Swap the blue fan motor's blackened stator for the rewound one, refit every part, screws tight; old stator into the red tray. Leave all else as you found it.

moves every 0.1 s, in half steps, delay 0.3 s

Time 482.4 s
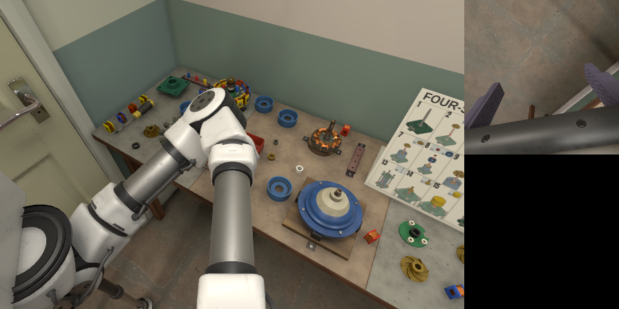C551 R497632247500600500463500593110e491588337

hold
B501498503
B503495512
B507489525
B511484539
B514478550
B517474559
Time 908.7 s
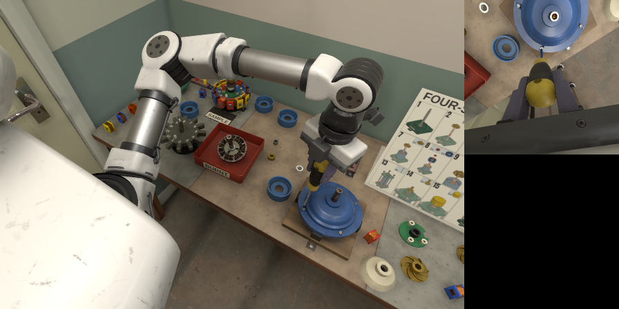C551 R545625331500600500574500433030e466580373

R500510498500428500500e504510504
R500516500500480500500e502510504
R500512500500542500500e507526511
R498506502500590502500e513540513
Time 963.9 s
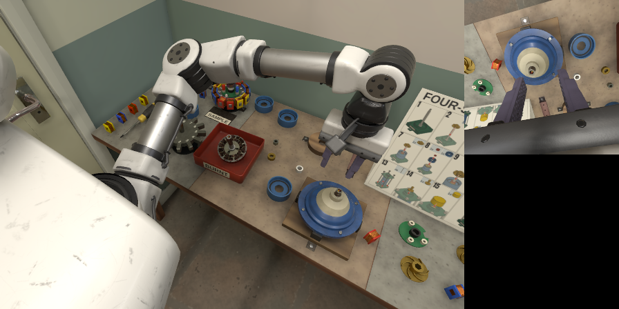C551 R554620331500600500416500554044e476583372

done
